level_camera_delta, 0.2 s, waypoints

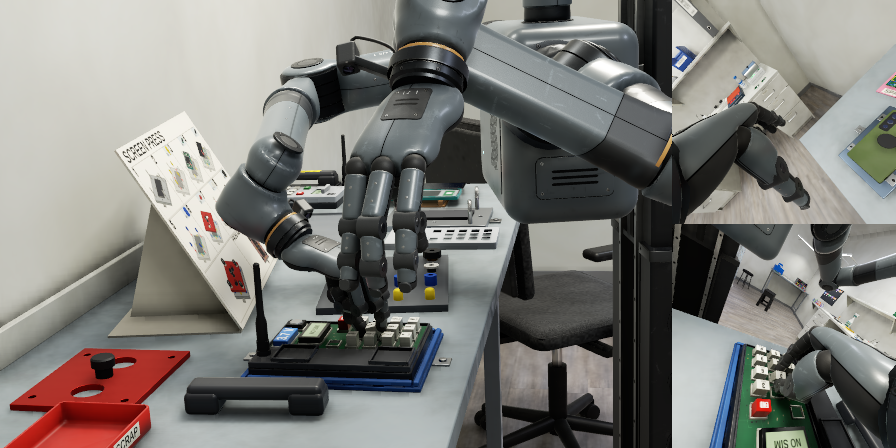R 15 418 1227, 28 96 -7, 77 -27 -58, 1, tips 16 34 124, 24 58 126, 6 44 69, -13 41 61. L 31 212 784, 1 100 -2, 41 1 91, 96, tips 17 13 122, 29 -106 123, 6 -107 125, -18 -107 121. Base. Camera 460, -1 23 97, 100 6 0

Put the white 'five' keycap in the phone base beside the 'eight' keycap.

R499501501500500500502t501499500i500500500m500500500r500500500 L500500500t500500500 B500500500
